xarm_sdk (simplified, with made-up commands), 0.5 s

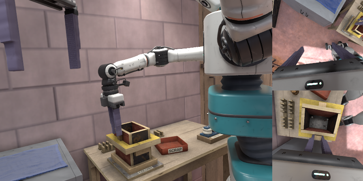R 500 16 167, -5 -6 -100, -81 59 0, 28. L 415 405 450, 0 0 -100, 0 -100 0, 128. Base. Camera 127 675 431, 38 -92 -12, -92 -37 -6
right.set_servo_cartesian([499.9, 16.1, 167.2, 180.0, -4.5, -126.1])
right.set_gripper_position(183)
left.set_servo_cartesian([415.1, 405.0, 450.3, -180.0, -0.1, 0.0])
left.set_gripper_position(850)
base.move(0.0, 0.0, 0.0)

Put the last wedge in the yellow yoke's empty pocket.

right.set_servo_cartesian([499.1, 14.8, 147.0, 179.9, -4.5, -126.1])
right.set_gripper_position(2)
left.set_servo_cartesian([415.6, 405.0, 450.0, -180.0, 0.0, 0.0])
base.move(-0.1, 0.0, 0.0)
